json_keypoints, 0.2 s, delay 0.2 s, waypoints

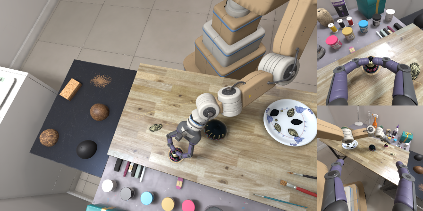R 297 68 361, 24 82 -52, 96 -27 2, 126, tips 0 -74 146, 0 74 147. L 637 472 71, 71 22 -67, 29 -96 0, 5, tips 0 13 130, 0 -9 131. Camera 619 589 839, -2 -38 -92, -87 47 -17
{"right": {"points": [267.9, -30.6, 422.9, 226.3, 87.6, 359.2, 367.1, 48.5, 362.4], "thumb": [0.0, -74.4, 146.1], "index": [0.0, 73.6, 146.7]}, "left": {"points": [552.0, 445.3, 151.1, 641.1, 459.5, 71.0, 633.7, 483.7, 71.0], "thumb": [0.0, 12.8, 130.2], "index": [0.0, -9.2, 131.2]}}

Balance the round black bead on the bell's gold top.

{"right": {"points": [267.4, -30.7, 422.7, 225.9, 87.5, 359.1, 366.6, 48.4, 362.2]}, "left": {"points": [551.9, 445.3, 146.2, 640.4, 462.0, 66.1, 634.4, 481.5, 66.2], "thumb": [0.0, 10.7, 129.0], "index": [0.0, -4.7, 129.0]}}
